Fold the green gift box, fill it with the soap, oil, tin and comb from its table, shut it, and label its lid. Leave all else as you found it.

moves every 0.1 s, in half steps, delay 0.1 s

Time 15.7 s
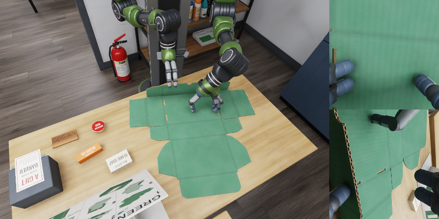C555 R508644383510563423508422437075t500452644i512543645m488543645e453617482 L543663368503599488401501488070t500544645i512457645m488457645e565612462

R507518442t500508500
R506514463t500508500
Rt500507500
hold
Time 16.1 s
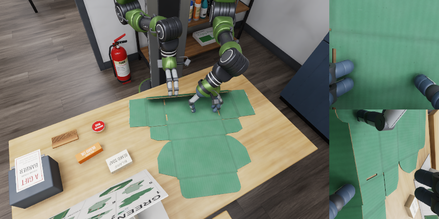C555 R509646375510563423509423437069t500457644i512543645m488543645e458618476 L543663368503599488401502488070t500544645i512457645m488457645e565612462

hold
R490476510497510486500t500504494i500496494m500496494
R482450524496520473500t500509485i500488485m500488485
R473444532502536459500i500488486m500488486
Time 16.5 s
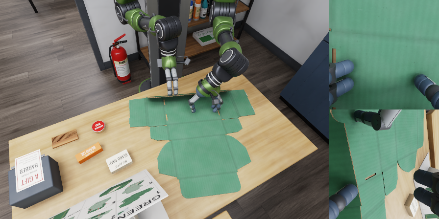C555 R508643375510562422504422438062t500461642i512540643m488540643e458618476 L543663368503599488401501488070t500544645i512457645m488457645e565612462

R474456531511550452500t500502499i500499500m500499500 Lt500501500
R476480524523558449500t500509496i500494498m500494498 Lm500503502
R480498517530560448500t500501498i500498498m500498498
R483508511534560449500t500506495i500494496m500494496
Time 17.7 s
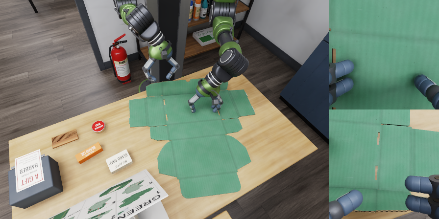C555 R497640387502589454403491479044t500469629i512529630m488529630e455617486 L543663368503599488401502487070t500544644i512457645m488457645e565612462

R482506527528578472500
R479506527528578475500
R476510527527578476500
R477522523526572477500
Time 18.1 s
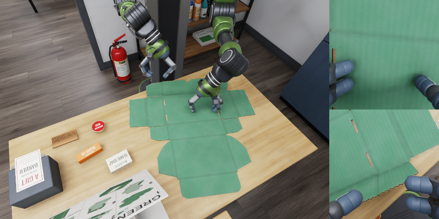C555 R494641392500595470404508526044t500469629i512529630m488529630e453617491 L543663368503599488401502487070t500544644i512457645m488457645e565612462

R479540518524564479500
R487562504517544486500
R496578487
R503586472
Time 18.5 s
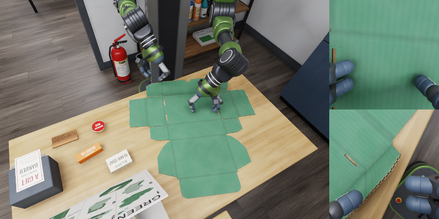C555 R490649395503598482420513558044t500469629i512529630m488529630e452616496 L543663368503599488401502487070t500544644i512457645m488457645e565612462

R506580460 Lm500504502
R509552446499496501500
R512520432499494501500
R521494428500490497500
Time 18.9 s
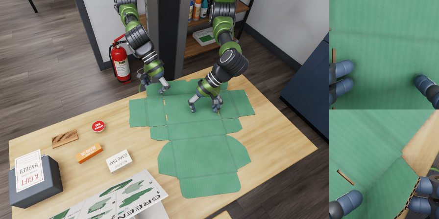C555 R491660388502598483420512559044t500469629i512530630m488529630e454616492 L543663368503599488401502488070t500544644i512457645m488457645e565612462

R533482431500484494500
R550478442503476489500 Lt500500501
R564478456503468483500 Lt500500501
R575482476504458479500 Lt500500502
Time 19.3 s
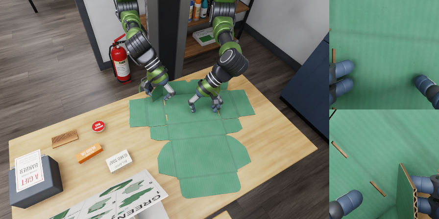C555 R498658377508598484415515550045t500469629i512531631m488530631e457618479 L543663368503599488401502488070t500544644i512457645m488456645e565612462

R582486495504448473500
R581492516503438466500
R573498531497432460500
R558504553492434460500m500498499 L503540511503500500500
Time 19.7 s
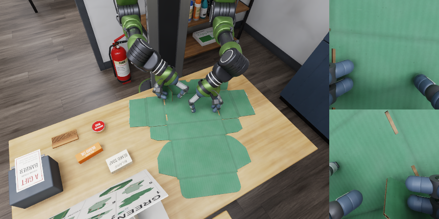C555 R512655377528596492407529521045t500469629i512530631m488531631e460618469 L543663368503599488401501488070t500544645i512457645m488456645e565612462

R542508562486442466500m500498499 Lm500505502
R524506550489460477500m500498500
R513504527m500498500
hold
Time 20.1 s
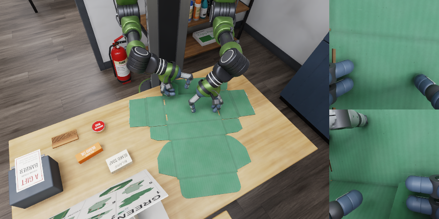C555 R519656387547588497412546489044t500469629i512530631m488530630e459618470 L543663368502599488401501488070t500544645i512457645m488457645e565612462

hold
R500502497500500500500 Lt500500501
Lt500500501m500505503
Lt500500501
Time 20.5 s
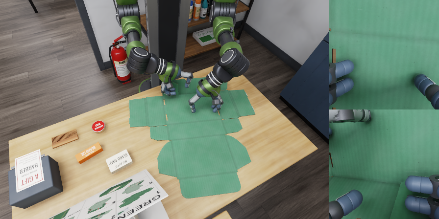C555 R519656387547588497412547488044t500469629i512530631m488529630e459618470 L543663368502599488401501488070t500544645i512457645m488457645e565612462

Rm500501501 Lt500500499
R500488489501510504500
R499462470504526513500
R493436450507540521500 Lm500504503
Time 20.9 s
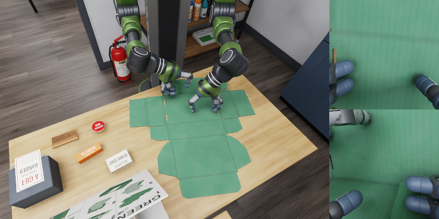C555 R519655386546589496411546491044t500469629i512530631m488529631e459618470 L543663368504599489401502487071t500545644i512457645m488457645e565612462

R485418436508550528500m500501500 Lt500499501
R459430436506540528500
R424458443500516523500
R388490453494492520500 Lt500499502
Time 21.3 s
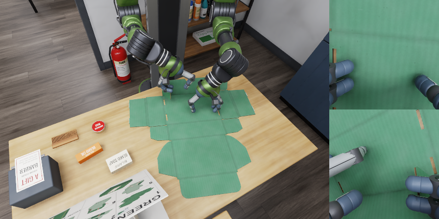C555 R514643376530595490406531515044t500469629i512530631m488530631e461617466 L543663368504599489401502487071t500545643i512457645m488457645e565612462

R370508460491478517500
R364516463491472517500 Lt500498502
R363520464493472516500
R369530464496472516500
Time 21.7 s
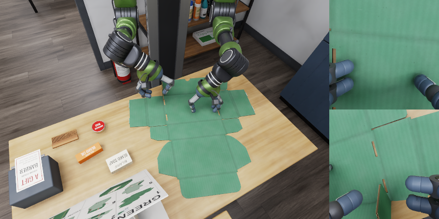C555 R492643369522597489403522502044t500469629i512530631m488530631e459616460 L543663368503599489401502488070t500544644i512457645m488457645e565612462

R377550467503472514500
R404574474511478514500
R441596483518486510500
R473598493518492507500 Lt500499500m500505502
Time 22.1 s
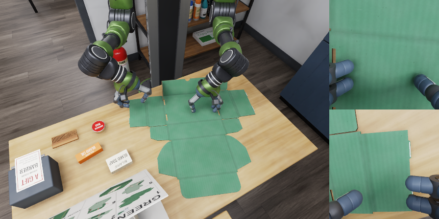C555 R471653364516599494402515488044t500469629i512530631m488530631e455614451 L543663368503599488401502488070t500544645i512457645m488456645e565612462

R493582499513496504500
R500556500
hold
Lt500499501m500505502
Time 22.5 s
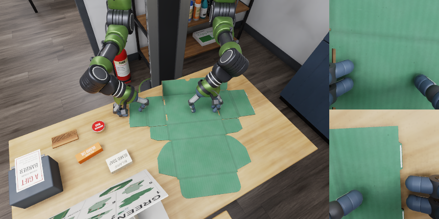C555 R469666364514599502402514486044t500469629i512530631m488530631e454613446 L543663368503599489401502487070t500544644i512457645m488457645e565612462

hold
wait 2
R503502497
R504504496
hold
